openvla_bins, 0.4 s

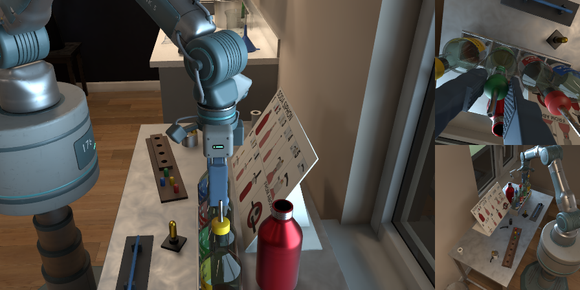R 0 81 728, 1 87 50, -4 -50 87, 28. Base. Camera 707, -1 -87 -50

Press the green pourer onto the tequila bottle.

128 139 136 128 128 128 0 128 128 128
